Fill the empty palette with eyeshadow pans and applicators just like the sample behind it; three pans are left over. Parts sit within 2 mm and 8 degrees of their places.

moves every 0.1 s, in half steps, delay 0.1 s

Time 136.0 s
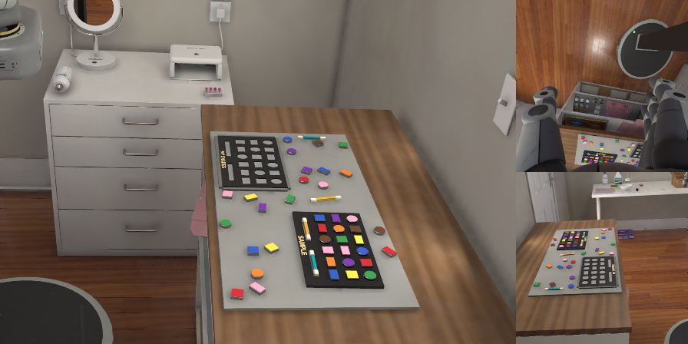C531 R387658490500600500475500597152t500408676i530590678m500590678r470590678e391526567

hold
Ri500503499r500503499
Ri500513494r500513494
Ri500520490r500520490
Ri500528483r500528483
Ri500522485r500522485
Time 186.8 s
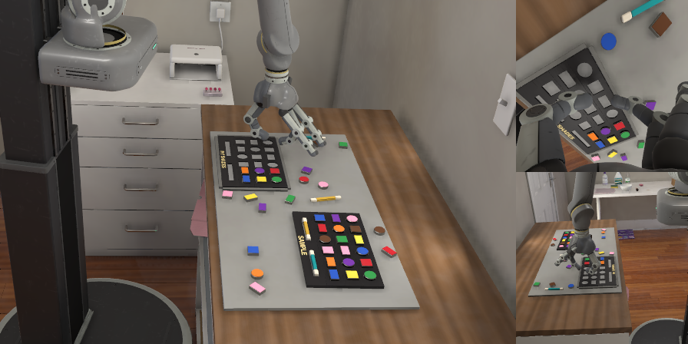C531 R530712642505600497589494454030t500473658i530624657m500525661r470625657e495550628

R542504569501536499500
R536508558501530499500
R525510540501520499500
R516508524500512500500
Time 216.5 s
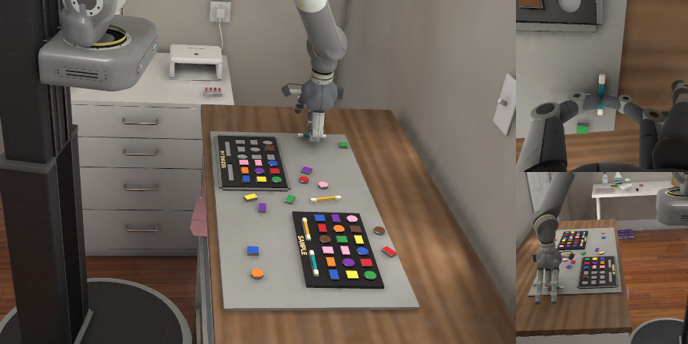C531 R556717664500600510496490599001t500486658i530617663m500510660r470618663e513577603

R443480444500544500500i500497502r500497502
R430488429500554500500e467432483
R423494422500560500500e464434494
R420498422500562503500
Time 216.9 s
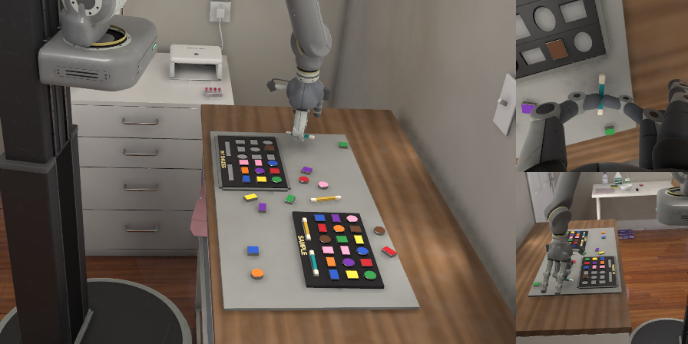C531 R543713651503600509531490595001t500486658i530614666m500510660r470614666e506562600

R420500425500562503500
R421502423499562501500
R421502423499562501500
R423500425499562501500
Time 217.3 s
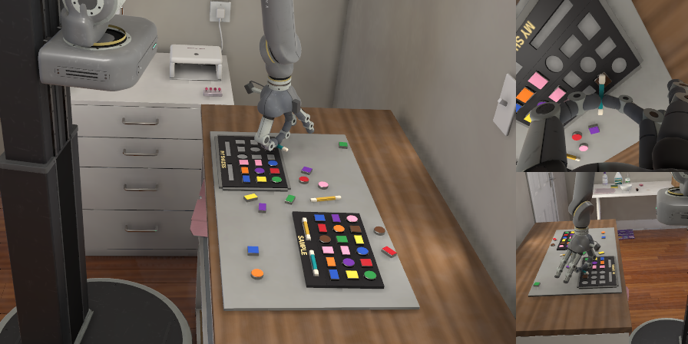C531 R526714634507600507571490570001t500486658i530614666m500510660r470614666e498550609

R423500425499562501500
R424500426499560501500
R433504431497554500500
R444510442497544500500
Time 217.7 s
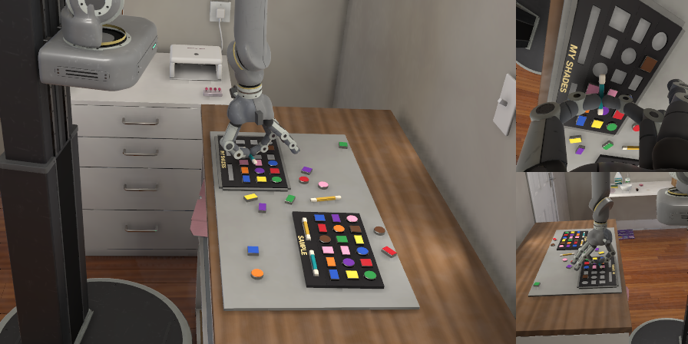C531 R511713619509600504593490536001t500486658i530614666m500510660r470614666e494547620

R461516460499530501500
R477518475499518501500
R490512488499508501500
hold
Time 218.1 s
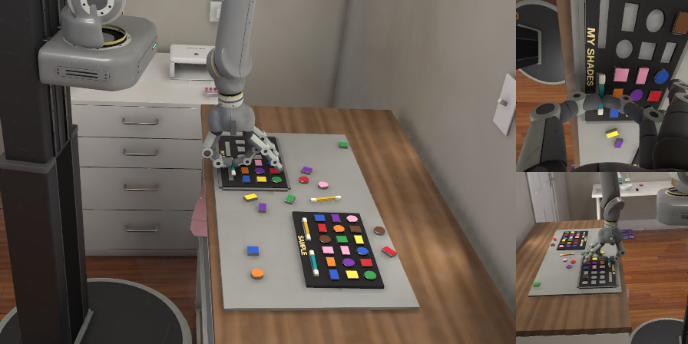C531 R502717609509600501599491511001t500486658i530614666m500510660r470614666e496550624

R499500501500500500500
hold
hold
R500504500
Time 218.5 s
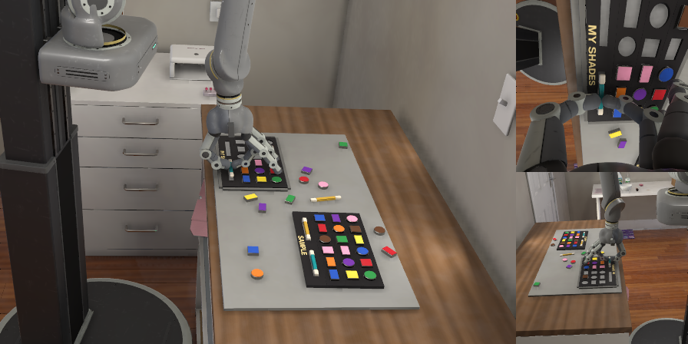C531 R502717609509600501599491510001t500486658i530614666m500510660r470614666e496550624

R499508501
R499510501
R500508500
hold
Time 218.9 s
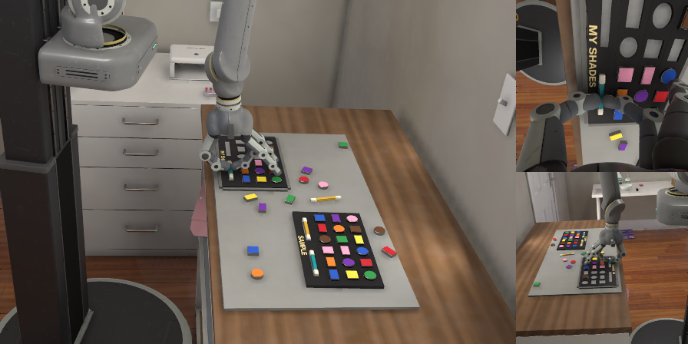C531 R502719610509600501599491510001t500486658i530614666m500510660r470614666e498552625

hold
R500498500500502500500
R500496500
hold
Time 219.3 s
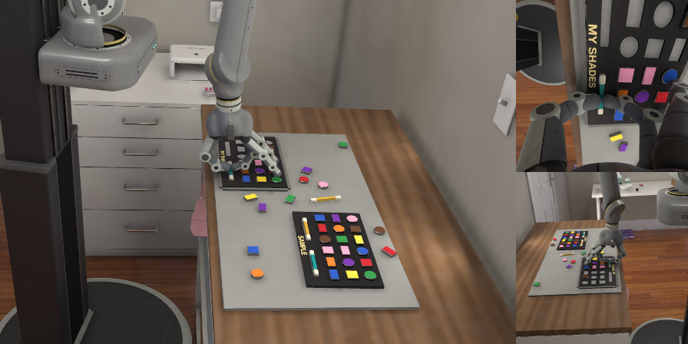C531 R502719609509600501599491510001t500486658i530614666m500510660r470614666e497552625

R501500499
R501502499
R500504500
Rm500499500
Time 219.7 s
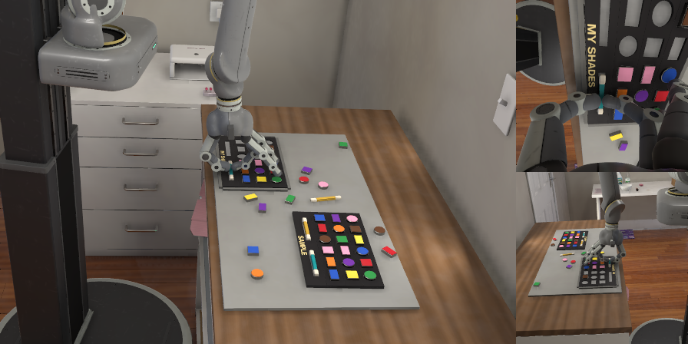C531 R502719609509600501599491510001t500486658i530614666m500510660r470614666e498552625

Rt500499500m500501500
Rt500497500m500502500
Rt500496500m500504500
Rt500496500i500505496m500506500r500505496
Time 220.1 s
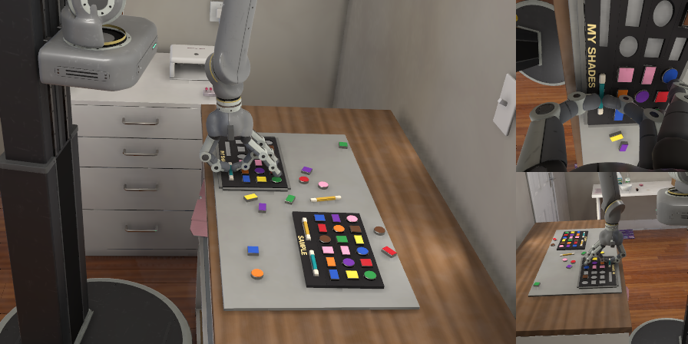C531 R502719609509600501599491510003t500485657i530614666m500511660r470614666e498552625

Ri500508494r500508494
Ri500509493r500509493
hold
Ri500504497r500504497
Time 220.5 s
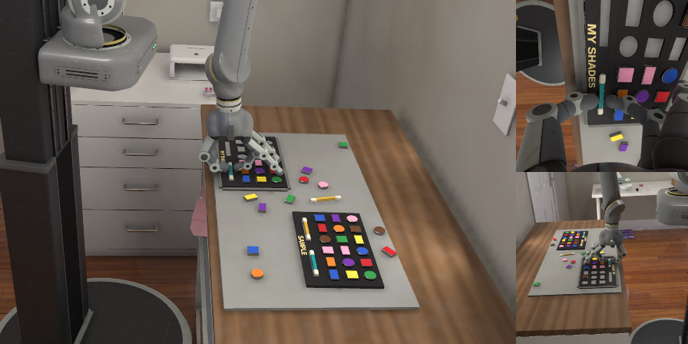C531 R502719609509600501599491510012t500482657i530620660m500516660r470621660e498552625

hold
Ri500501499
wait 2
R500498500
R500494500
R500486500
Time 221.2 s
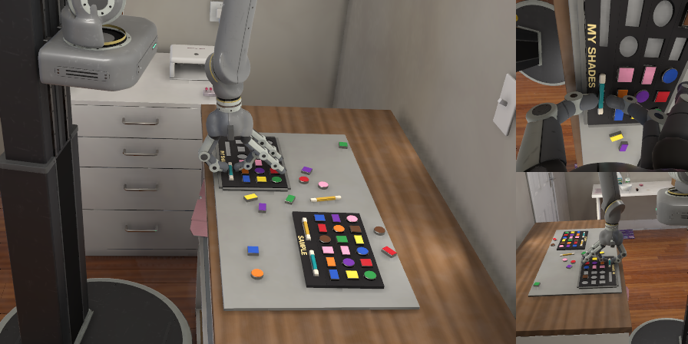C531 R502719609509600501599491510012t500481657i530624657m500517660r470624657e497552624

R500480497500502500500t500495500m500505500
R505478489500514500500
R512478476500530500500
R519484460501546501500
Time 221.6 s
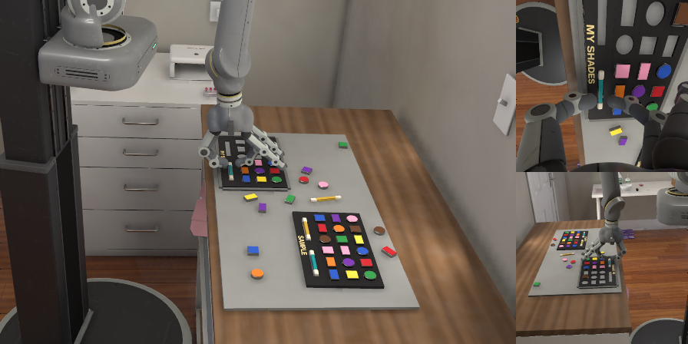C531 R503714608509600500600491502020t500478657i530624657m500521660r470624657e494547619

R524490448503558503500
R526496443503564503500
R526498443502566504500
R528500444500564503500
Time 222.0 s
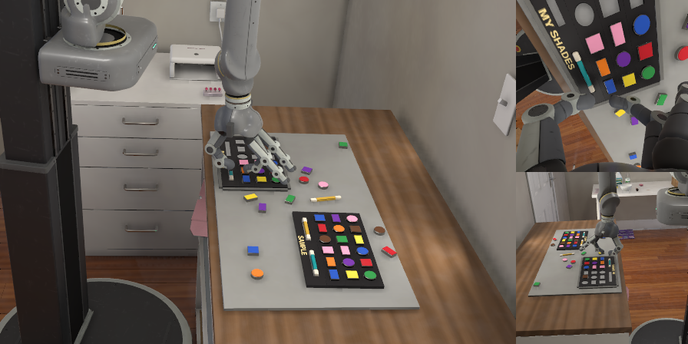C531 R508712596507600498591493459022t500477657i530624657m500522660r470624657e494545602

R528500447500562503500
R524506451501556501500
R520510458501546501500
R513510471501532501500
